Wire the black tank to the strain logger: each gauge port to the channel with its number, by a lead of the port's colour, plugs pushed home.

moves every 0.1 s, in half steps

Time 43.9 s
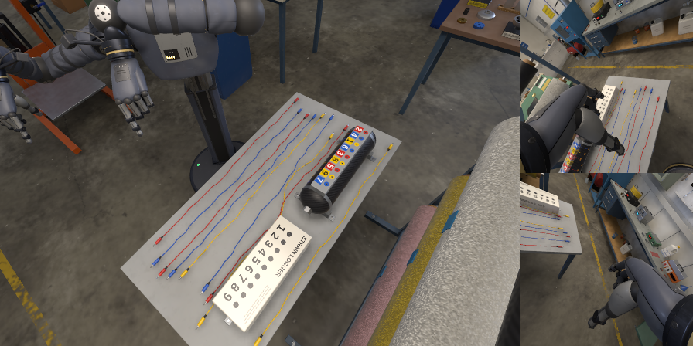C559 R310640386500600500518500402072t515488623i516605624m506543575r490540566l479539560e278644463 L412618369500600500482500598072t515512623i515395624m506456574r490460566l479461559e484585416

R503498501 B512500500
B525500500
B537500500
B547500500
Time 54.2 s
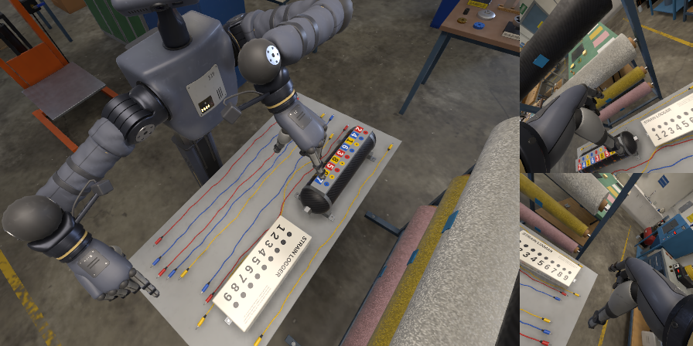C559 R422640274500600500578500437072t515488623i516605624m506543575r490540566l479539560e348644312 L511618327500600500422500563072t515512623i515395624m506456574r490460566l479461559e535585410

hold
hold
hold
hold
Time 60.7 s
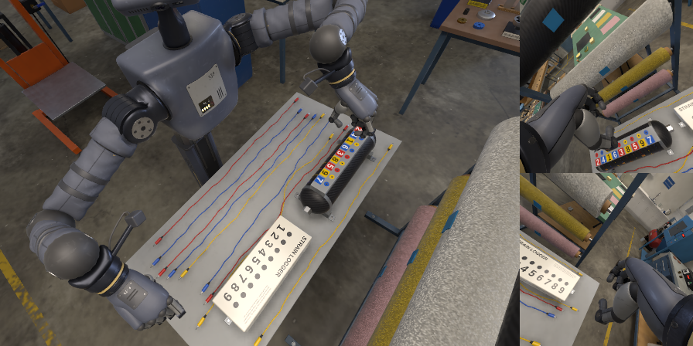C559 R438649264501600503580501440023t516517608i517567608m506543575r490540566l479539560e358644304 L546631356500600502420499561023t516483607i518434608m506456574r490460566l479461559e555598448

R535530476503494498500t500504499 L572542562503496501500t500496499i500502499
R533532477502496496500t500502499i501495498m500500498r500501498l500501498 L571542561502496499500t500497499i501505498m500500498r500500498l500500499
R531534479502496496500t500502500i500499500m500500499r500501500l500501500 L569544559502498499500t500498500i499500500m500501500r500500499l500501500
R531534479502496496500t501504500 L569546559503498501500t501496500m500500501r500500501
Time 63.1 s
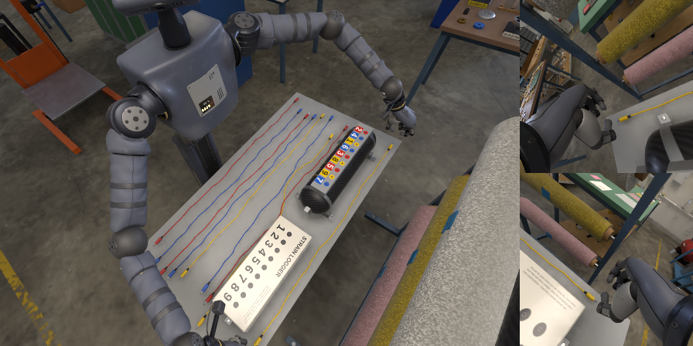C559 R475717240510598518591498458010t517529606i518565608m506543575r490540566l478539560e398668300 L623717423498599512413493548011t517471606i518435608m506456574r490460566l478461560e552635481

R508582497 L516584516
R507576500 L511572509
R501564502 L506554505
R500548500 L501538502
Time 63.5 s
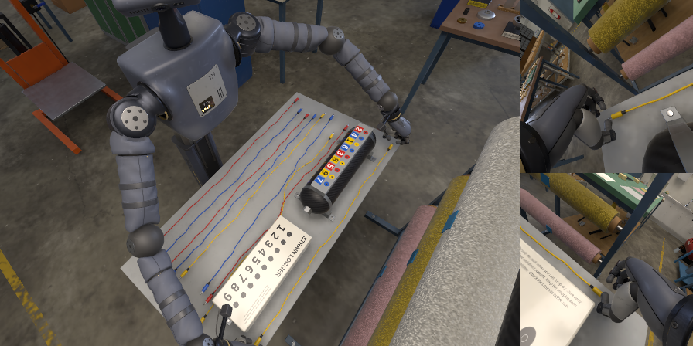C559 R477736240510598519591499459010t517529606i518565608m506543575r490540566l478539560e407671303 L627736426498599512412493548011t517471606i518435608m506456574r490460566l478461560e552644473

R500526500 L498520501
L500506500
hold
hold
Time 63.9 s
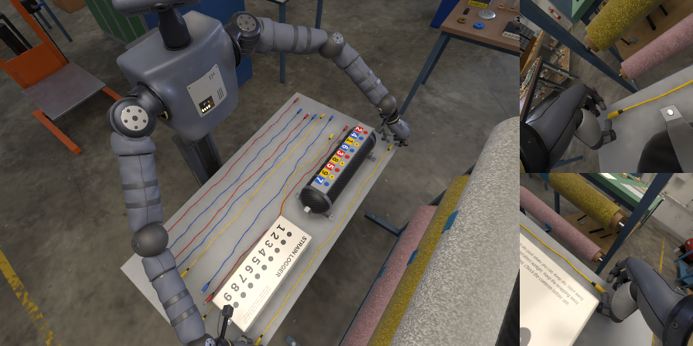C559 R477740240510598518591498458010t517529606i518565608m506543575r490540566l478539560e409672303 L627739426499599512412493548011t517471606i518435608m506456574r490460566l478461560e552646472

R505518507 L494516492502494499500
R509532513498502501500 L491530484502488499500
R510530510 L494530487
R504520502 L498520497
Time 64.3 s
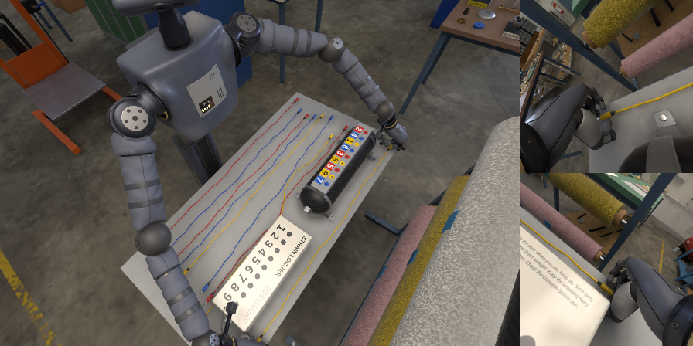C559 R478744242510598518591499458010t517529606i518565608m506543575r490540566l478539560e411673304 L625743424498599513410493543011t517471606i518435608m506456574r490460566l478461560e552648468

R501512502 L498512501
R498508501 L500508500
R498508501t500499501
hold
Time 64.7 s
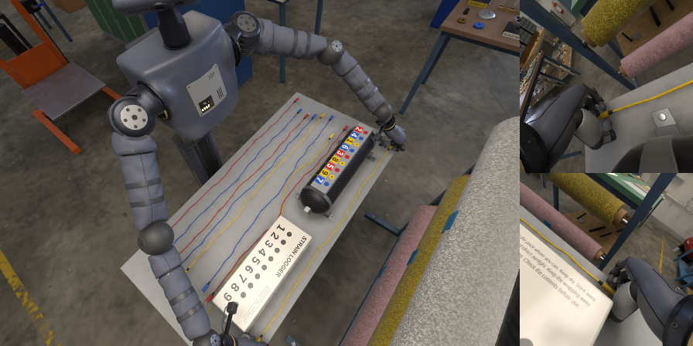C559 R478746242510598517591498458010t517530605i518565607m506543575r490540566l478539560e412673304 L625745424499599513410493543010t517471606i518436607m506456574r490460566l478461560e552650467

Rt500498502
hold
R498508501500502500500t500503502i500496501 L500502500500502500500t500496500i500503501
R497506499500516500500t500504501i500495500 L502502499501514502500t500495500i500504501
R497502502500528500500 L502502499501526502500i500504500
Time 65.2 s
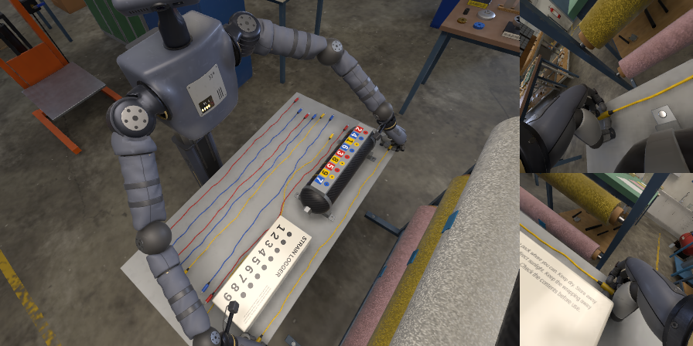C559 R478746242511598516587498451005t517532606i518562608m506543575r490540566l478539560e410674305 L626745424499599513413493549005t518468606i518438608m506457574r490460566l478461560e552650467

R499502503500520500500i501495500 L499502498500520500500t500497500i501505500
Rt501501501i501495500 Li501505500
Rt501501501i501495500 Lt500498500i501505500
Rt501498500i500499499 Lt500502500i499500500
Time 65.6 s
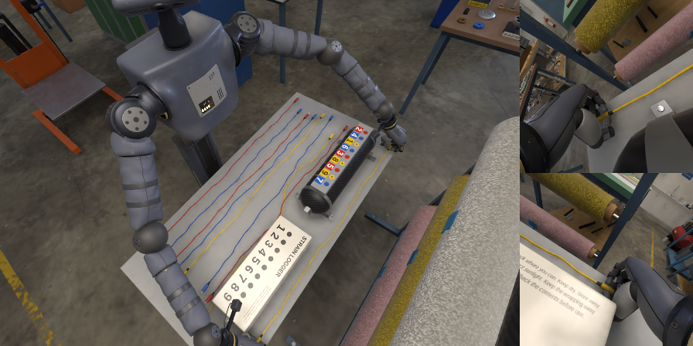C559 R478746242512598516584498446002t517534606i519558608m506543575r490540566l478539560e407676306 L626745424500599513416493554002t517466607i519443608m506457574r490460566l478461560e551650468

Rt501501499i500498498m500500497r500501498l501501498 Lt500499499i500501499m500500499r500500499l501500499
Rr500500497 Lt500498498i500502498m500500497r500500497l501500497
R499500503t501503498i500496498m500500497r500500497l501500497 L500498500t501496497i501504498
R501488504t502507496i502493496m500500497r500500497l500500497 L499486498t501492496i501508496m500500497r500500497l500500497
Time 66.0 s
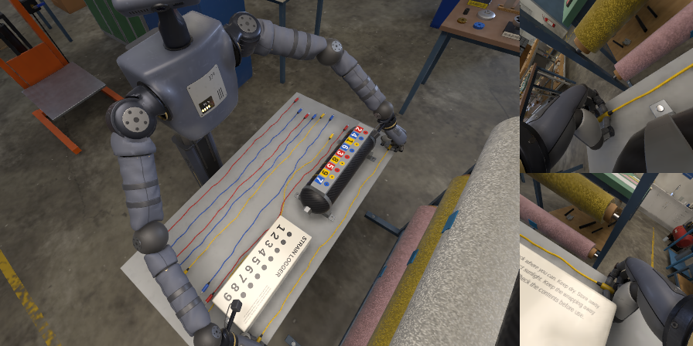C559 R478746242512598516584499446001t517535605i518557607m506543571r490540563l479539557e407676306 L626745424500599513416493554001t518465605i519443607m506456571r490460563l479461557e551650468

R501474504t502511494i502489493m500500497r500500497 L499468498t501489494i502511494m500500497r500500497l500500497e507472514
R501458504m500500497r500500497l501501498 L493450497m500500497r500500497e510460525
R502448506t502512495i502488494m500500497r500500497l501501498 L488436493t501487494i503513493m500500497r500500497l501499498e506456534
R503442508m500500497l501501498 L479424487m500500497r500500497l501499498e504452541
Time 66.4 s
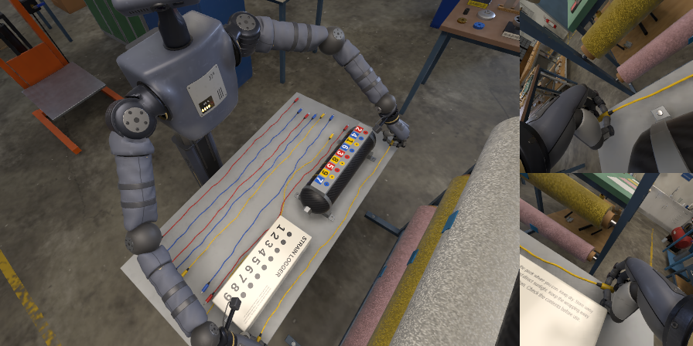C559 R479736242512598516584498446000t515536605i522556607m507544567r490540560l479540554e402674305 L624733422500599513416493554000t518465605i519444608m507456568r490460560l479460554e553643474

R504440509m500500497r500501497l500500498 L473416482m500500497l500499498
R502442511t505511494m500500497l500500498e470484489 L463414477i503513492m500500497r500499498l500500498
R500446510500502500500e470484489 L453416474
R498454511500504500500 L444422468498500501500m500499498r500499498l500499499
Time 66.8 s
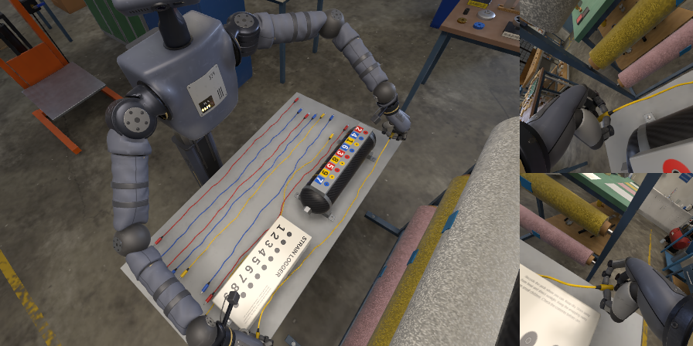C559 R479724245512598516583498445000t516536605i525555607m507544564r490541557l479540552e396671303 L615715417501599513416494554000t518464605i519444608m507456564r491459558l479460552e552633483

R496462515500506500500t505512493i496489493m500501498r500501499l500501499 L439428464496498501500
R492466517498510501500 L434436460494498502500
R490470521497510502500 L430444461494498502500m500499499r499498499l500499499
R489474522497512502500m500501500r499501499 L424450460494496502500
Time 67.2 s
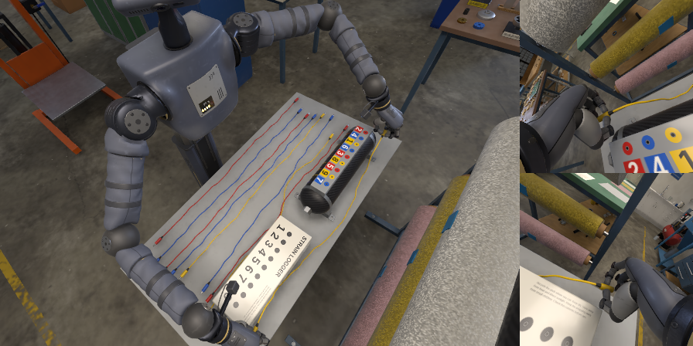C559 R478718248512598513580498440000t517536605i521556607m507545563r490542557l478541551e389670303 L602702409500600509415496553000t518464605i519444608m507455563r490459556l478459551e550629489

R487480523498514501500 L420458458492494503500e499486506
R484486526497514502500 L418464454491494501500
R482492527497514502500 L415472454491496501500
R481498530497516502500 L412484456489496502500
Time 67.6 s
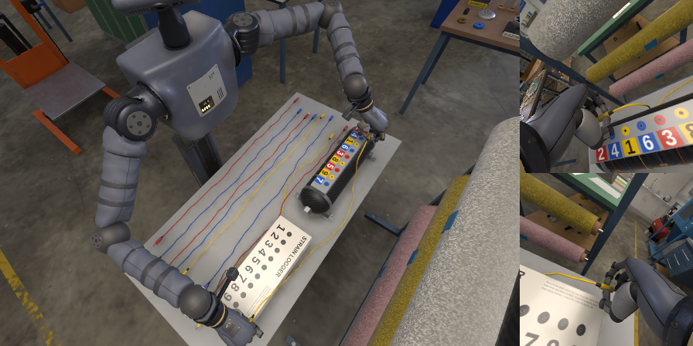C559 R474714254512599509572497431000t517536605i521556607m507545563r490542556l478541551e381670306 L581694398500600501413499549000t518464605i519444608m507455563r490457556l478458551e550627489

R480506531498516504500 L414494455488494501500
R480522531496516505500 L419510459490494500500
R482536527497516502500 L429526464491494501500e511520466
R489546520498510501500 L449542475494496502500e509520470
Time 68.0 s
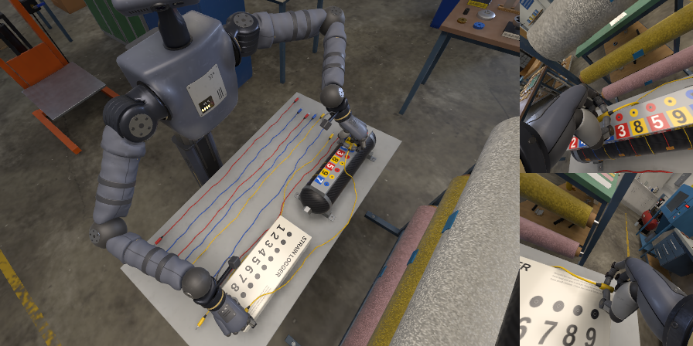C559 R470720260511599505563497422000t517536605i521556607m507545563r490542556l478541551e376672310 L565697389500600493411503545000t518464605i519444608m507455563r490457556l478458551e552631483

R493552512 L470548484
R497546507 L485542493
R499532503 L494532499
R500516500t505513493i500488493r500501500 L498516501
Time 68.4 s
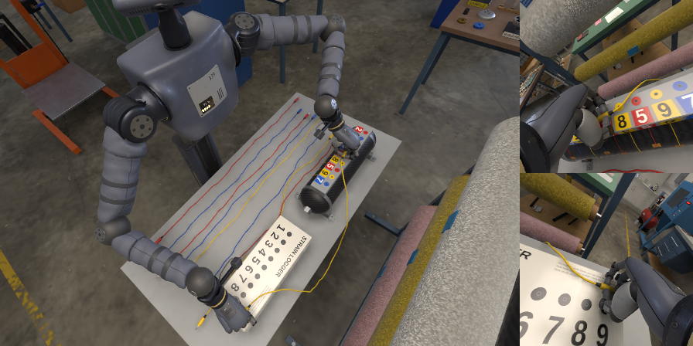C559 R469728261511599505563497422000t517536605i521556607m507545563r490542556l478541551e376676313 L562705388500600493411503545000t518464605i519444608m507455563r490457556l478458551e553635480

hold
R498504501
Ri502489494
hold
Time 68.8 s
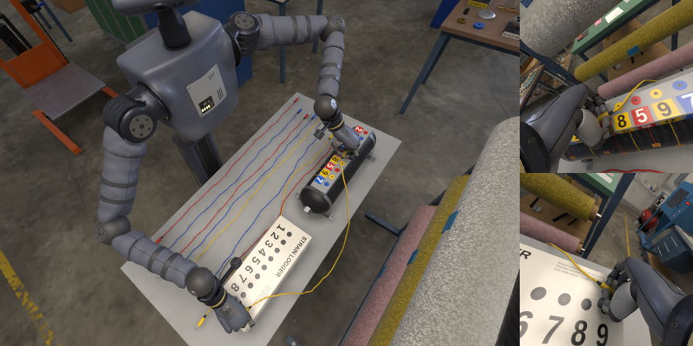C559 R469728261511599505563497422000t520536605i519556607m507545563r490543556l478541551e376676313 L562705388500600493411503545000t518464605i519444608m507455563r490457556l478458551e553635480

Lt501488495i503513491
hold
Rt501512494
hold
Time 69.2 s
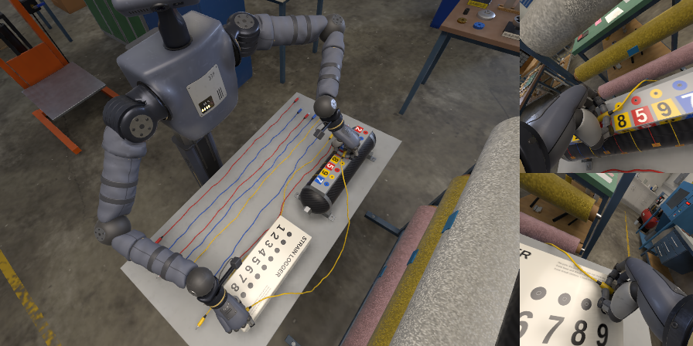C559 R469728261511599505563497422000t520536605i519556607m507545563r490543556l478541551e376676313 L562705388500600493411503545000t518464605i519444608m507455563r490457556l478458551e553635480

hold
hold
hold
hold
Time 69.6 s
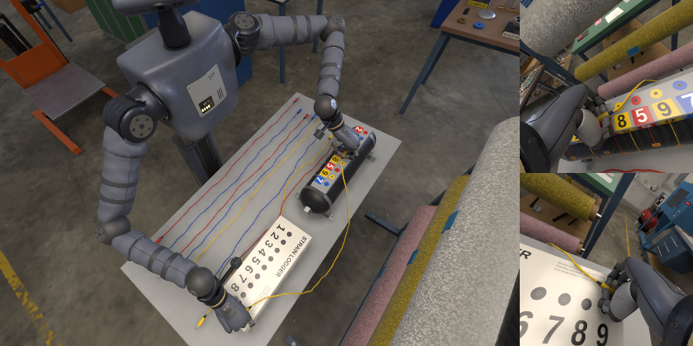C559 R469728261511599505563497422000t519536605i519556607m507545563r490543556l478541551e376676313 L562705388500600493411503545000t518464605i519444608m507455563r490457556l478458551e553635480

hold
hold
L502504499
R500504500499500503500t501509496i502491495 L502504499502500499500t501492497i503511492
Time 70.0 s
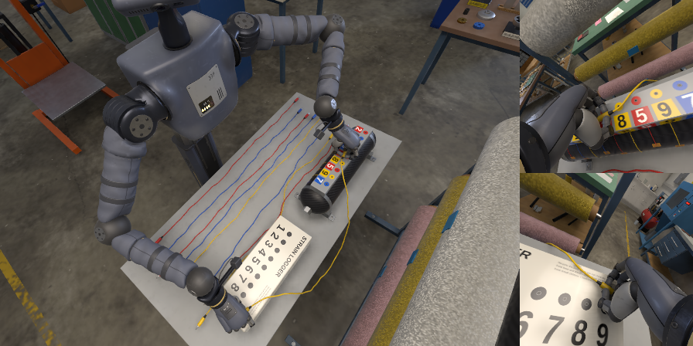C559 R469728261511599505563497422000t519536605i519556608m507545563r490543556l478541551e376676313 L562705388500600493411503545000t518464605i519444608m507455563r490457556l478458551e553635480

R500504500492500513500t500507497i501493496 L502504499513500494500t500494498i502509494
R501504502483500524500t500506498i501494497 L502504499524500489500t500495499i502508495
R501504502479500526500t500505498i500494497 L501502497528500488500t500496500i502507496
R500504500478502527500t501504499i501495498 L499502498530500487500t500497500i501506496
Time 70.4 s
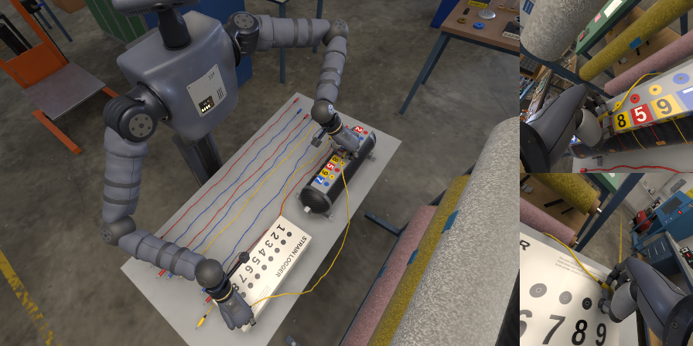C559 R469728261495600492563497422001t519535605i519556607m507545563r490543556l478541551e380677313 L562705388507599509411502545001t518465606i520444607m507455563r490457556l478458551e555636473

R500506500479502529500i501496499 L500504500530500484500
R501506502479500529500t500503499 L500504500530498484500t500497499e508500441
R500506500479500529500i500497499 L501502497530498484500i501505497
R500506500479502529500 L501502497531500486500
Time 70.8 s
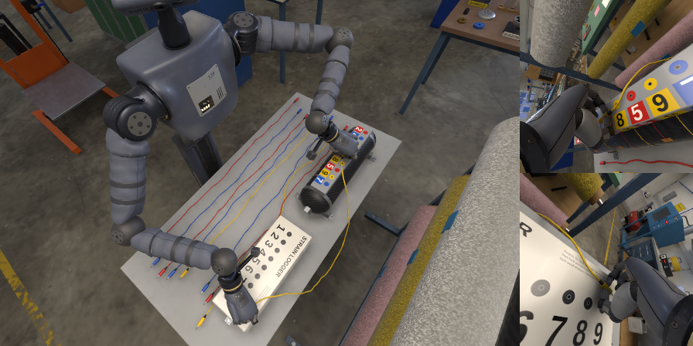C559 R468728261478595478563497423001t519535606i519556607m507545563r490543556l478541551e386680313 L562705389517594528411503545002t518466606i519444607m507455563r490457556l478458551e556636460

R500506500479502529500 L502504499530500487500
R500506500480502528500 L502504499527500486500l500500501
R500508500488500518500m500500501 L500502500518500490500i501504498m500501501
Rt500503499 Lr500500501
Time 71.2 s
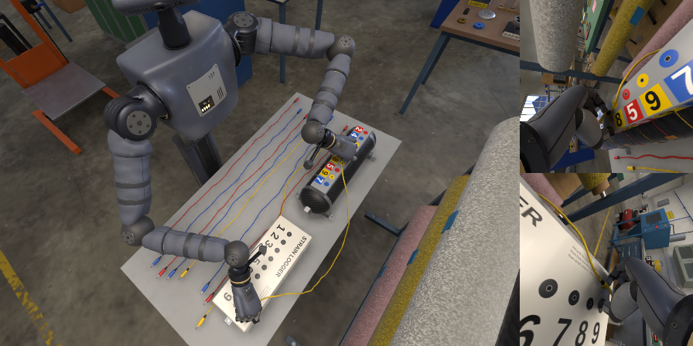C559 R468727260462586466563497422001t518535605i519557607m507545563r490543556l478541551e392682314 L562704389525586544411503546002t517466606i519444607m507455563r490457556l478458551e556637451

R497508499499500503500r500500501l500500501
Lt500498500l501501500
R497504499t500504499i501495499m500499501 L502502499t501496499i501506497m500500501l501501501
R494492502t501509496i502492496 L502490499t501491497i502510495r500500501
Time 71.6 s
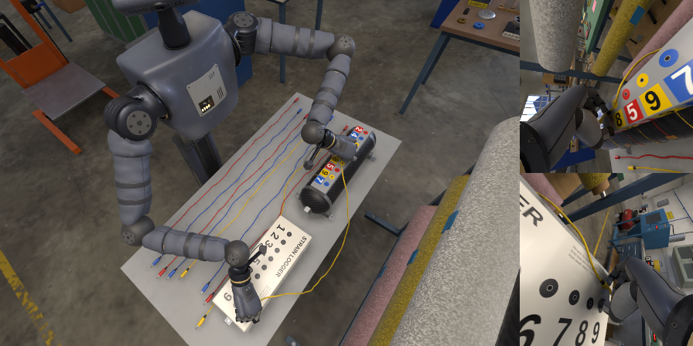C559 R468727261462586466563497422001t518535605i518557608m507545564r490543557l478541552e392682314 L562704389526586544411503546001t517466606i519444607m507456564r490457557l478459552e556637450

R492478506503500501500t501513493i502488493 L502474499501500502500t502487494i503513492e504480502
R493470507510496493500i502488493m500500499 L499464498492504510500i502513491m500500499r500500499l500500499
R493470512518492488500t501514493i500487492r500500499l500500499 L495464496482508517500t501486494i502514491
R496472515525488483500 L493468497477510520500l500499499
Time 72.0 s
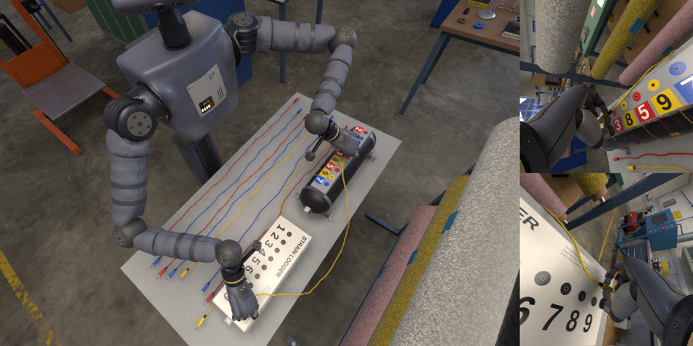C559 R467721263468591473566501425000t517536605i520556608m507544564r490543557l478541552e388679312 L562697388519591536413499549000t518465606i519444608m507456563r490458557l478459551e557633455

R499478513529488482500t503513494m500501499e464474483 L494474495475512524500r500499499
R500482510529488482500 L494478495476512526500
R501484509528488481500 L493480493475512524500
R502486511528488481500 L493482493475512524500
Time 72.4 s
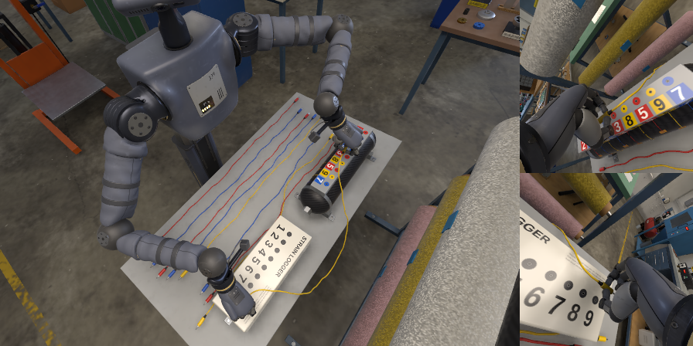C559 R467718266483598491573507432000t517536606i519556608m507545563r490543556l478541551e381674309 L560693386504598517418493558000t518465606i519444608m507456563r490457556l478458551e556630469

R501486512528488481500 L494482495475512524500
R502486511528488481500 L494484495474512525500
R502488511529488482500 L494486495474512525500e487490548
R502490511529488482500 L495488493476512526500
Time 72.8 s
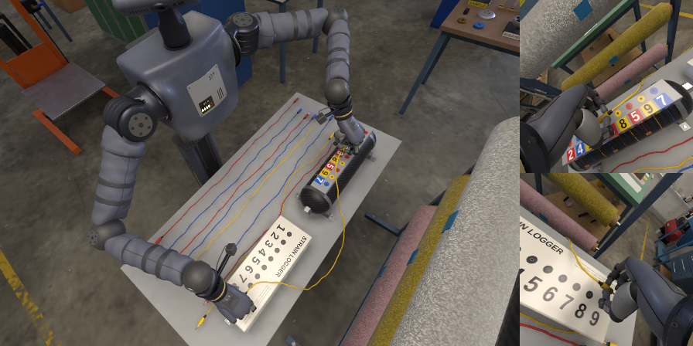C559 R468715269497599512580510441000t518536606i519556608m507545563r490543556l478541551e377670308 L557689384486599499426490566000t518464606i519444608m507456563r490457556l478458551e554629480

R501492509528488481500 L494488492476512526500
R503494508528488481500 L493490493475512524500
R502494511528488481500 L495492493475512524500
R502494511528488481500 L495496493474512525500
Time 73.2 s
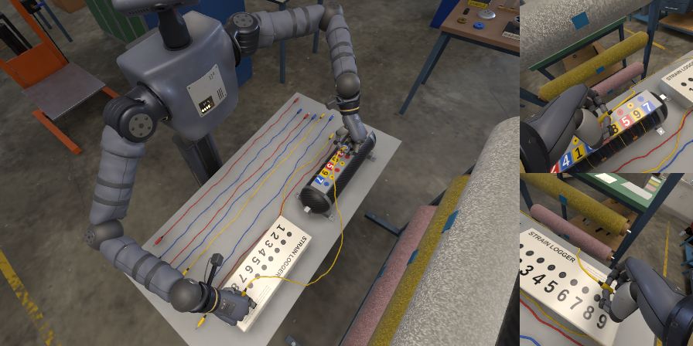C559 R469713272509594533587509451000t518536606i519556608m507545563r490543556l478541551e375670308 L555687381467593483435490575000t518464606i519444608m507456563r490457556l478458551e551629487

R502496511529488482500 L497498492474512525500
R502500511529486482500 L497500492475512524500
R501502509528486481500 L497502492475512524500
R501506509528488481500 L499508491476512526500
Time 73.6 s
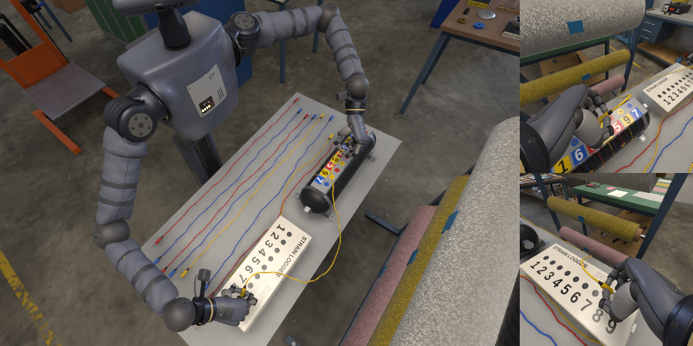C559 R470713275517583553592506462000t518536606i519556608m507545563r490543556l478541551e379672309 L554687379449581471443494582000t518464606i519444608m507456563r490457556l478458551e549631490

R498510508529490482500 L499512491476512526500
R497518509528488484500 L500522493474512525500
R498524508525488483500 L503530493475510524500
R497532507517492489500 L501534494486506515500
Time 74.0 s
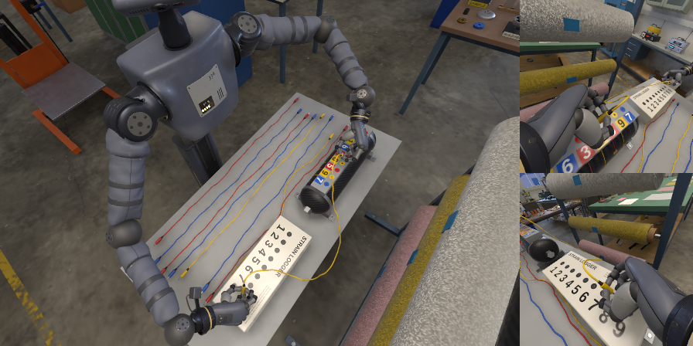C559 R470717278521568570595500470000t518536606i519556608m507545563r490543556l478541551e386676310 L554692377433564463451499587000t518464606i519444608m507456563r490457556l478458551e548641489

R498534504 L499532496493504505500
R498522501 L499520498
hold
hold
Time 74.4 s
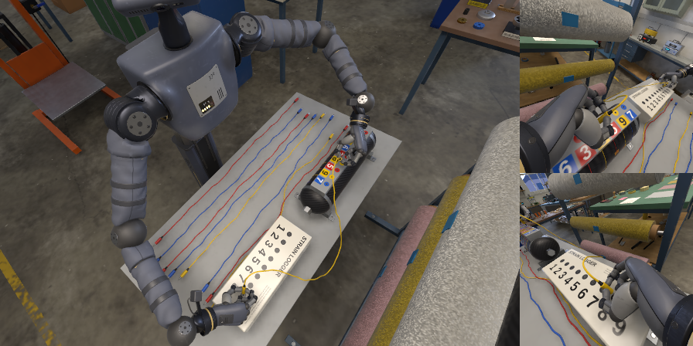C559 R470721278521567571596500471000t518536606i519556608m507545563r490543556l478541551e388678310 L554695377432563463452500588000t518464606i519444608m507456563r490457556l478458551e547645487

hold
R498506504 L501512502502498496500
R496514505497500499500 L504522502503498493500
R498516504 L502520503502500496500
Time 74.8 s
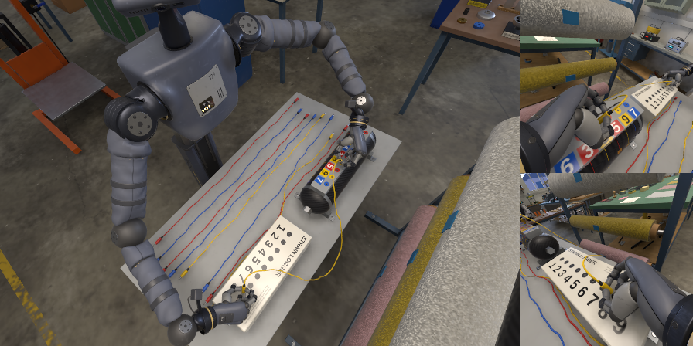C559 R469722278521568570596500471000t518536606i519556608m507545563r490543556l478541551e388678311 L554698377434565463451500587000t518464606i519444608m507456563r490457556l478458551e547645487

R498514501 L502514503
R499510498 L501510502
R499506498 L501510502
hold
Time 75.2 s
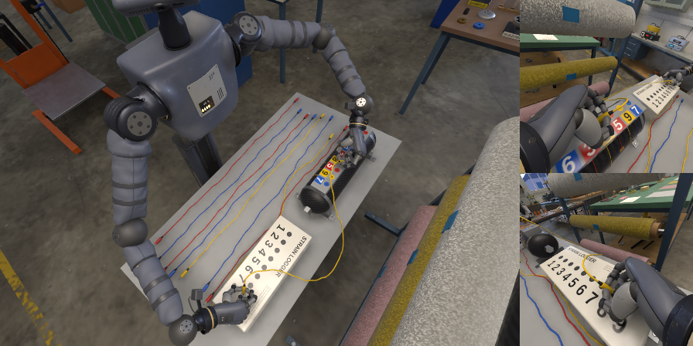C559 R469724278522568570596499471000t518536605i519556608m507545563r490543556l478541551e389679311 L555700377434566463451500587000t518464606i519444608m507456563r490457556l478458551e547646487

R499504498
hold
hold
hold
hold
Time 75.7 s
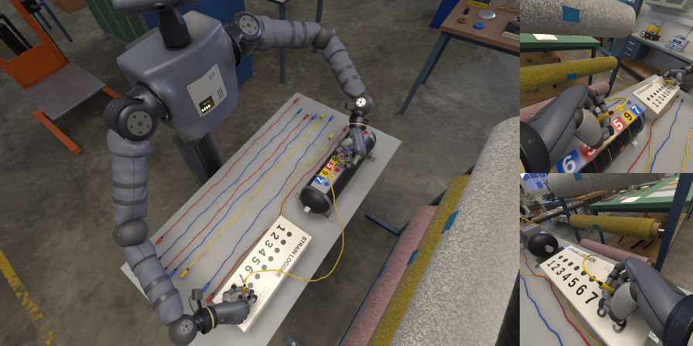C559 R469724278522568570596499471000t518536605i519556608m507545563r490543556l478541551e389679311 L555700378434566463451500587000t518464606i519444608m507456563r490457556l478458551e547646487

hold
R498502497t501515492i503484490 L503500501499500503500t502485492i504516488
R497500495503500501500t502519488i505480486 L505500504498500504500t503481488i505520484
R497500492504500499500t502520488 L508500504496500505500t503480488m500499499
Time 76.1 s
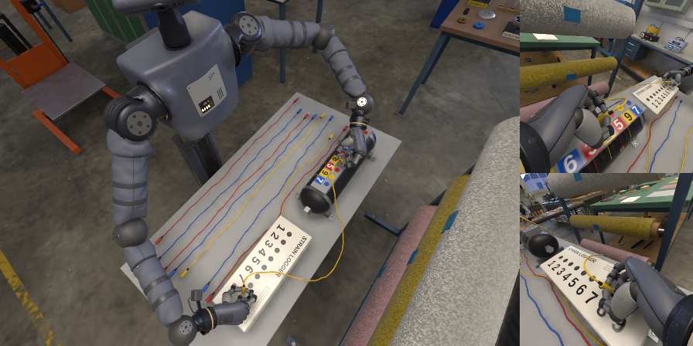C559 R469724278521567571596500471000t518536605i519556608m507545563r490543556l478541551e389679311 L555700378433564462451500587000t518464606i519444608m507456563r490457556l478458551e547646487

R499500491t502521487i504479485 L508500504497500507500i505521483e500498500
R498500489503502501500 L507500503497500507500
R495500489504502499500 L507500503498500504500
R494500487 L507500503498500504500
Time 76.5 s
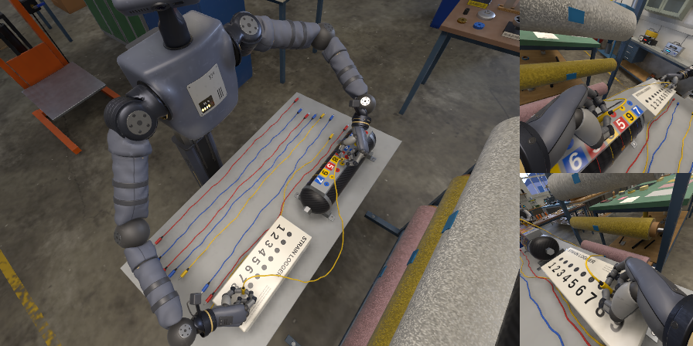C559 R469724277522565572596500471000t518536606i519556609m507545563r490543556l478541551e391678311 L557699379431561461451500587000t518464606i519444608m507455562r490457556l478458551e547646487

R495502486502500499500 L509500503497500507500
R495502486503500501500 L508502502497500507500
R494504485 L507502503498500504500
R494504487
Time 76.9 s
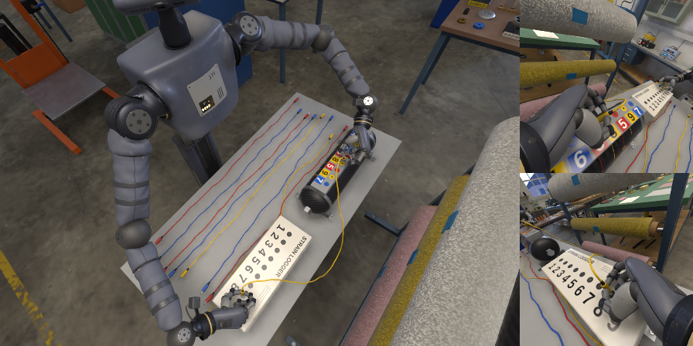C559 R468723276522564573596500471000t518536606i519556609m507545563r490543556l478541551e392678309 L559699380429558460451500587000t518464606i519444608m507455562r490457556l478458551e546648487

L500502500
L501502497
R497506492 L501504497
R494508492
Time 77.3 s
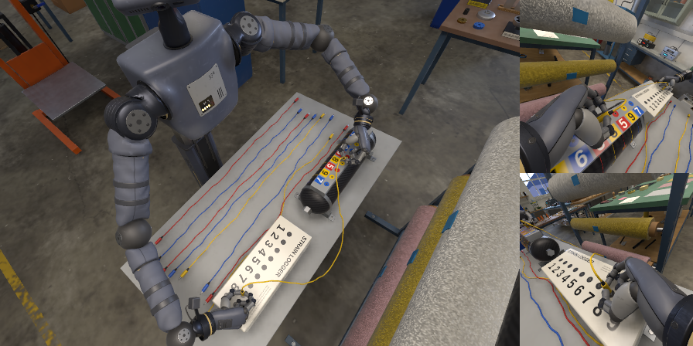C559 R468723276522564573596500471000t518536606i519557609m507545563r490543556l478541551e392678309 L559699380429558460451500587000t518464606i519444608m507455562r490457556l478458551e546648487

R493510493 L497506499
R494510492 L499508498
R497510492 L501508497
R497510495i505478482 L502508499501500502500
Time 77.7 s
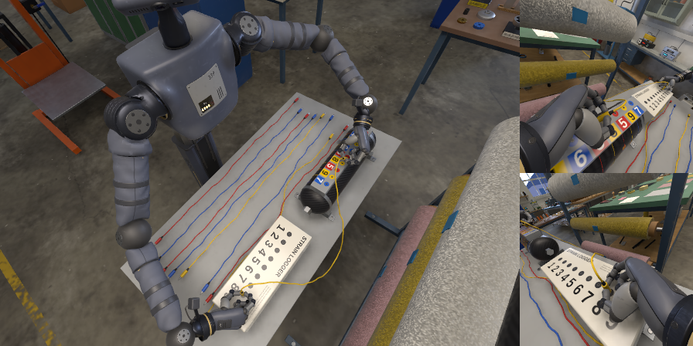C559 R468724275522564573596500471000t517536606i519557609m507545563r490543556l478541551e393678309 L558700380429558460451500587000t519464606i519445608m507455562r490457556l478458551e546648487

L500508500
hold
hold
R494510495
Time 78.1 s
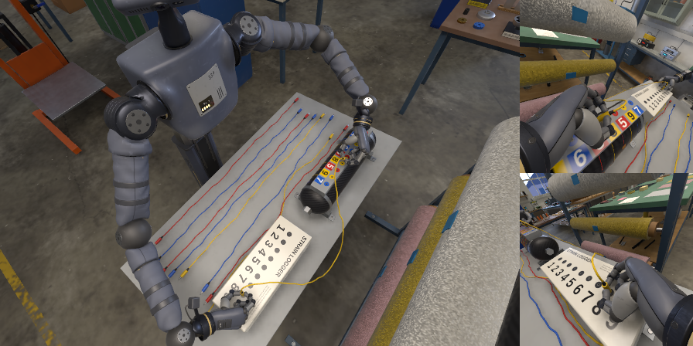C559 R468724275522565573596499471000t517536606i519557609m507545563r490543556l478541551e392678309 L558700380429558460451500587000t519464606i519445608m507455562r490457556l478458551e546648486

hold
L503504501t501481490i505520484
L503492501t500483492i504519486
L501476502t500485493i504518487
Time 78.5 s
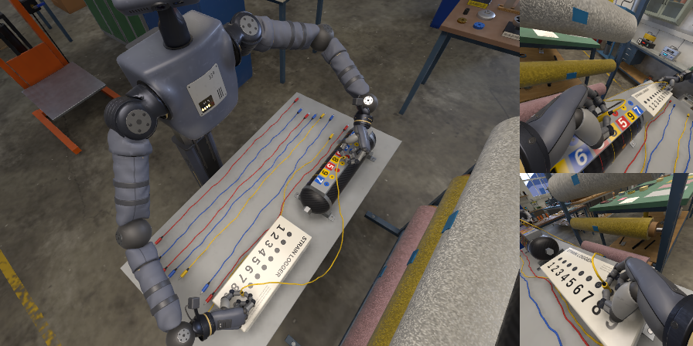C559 R468724275522565573596499471000t517536606i519557609m507545563r490543556l478541551e393678309 L558699381429558460451500587000t518464606i519444608m507455562r490457556l478458551e546648487

L499458503504496495500t501486493i504517487
L499450503509492489500t502486493
R494508495503500501500 L500460507515488483500t502487494i504516488
L500474507519486478500
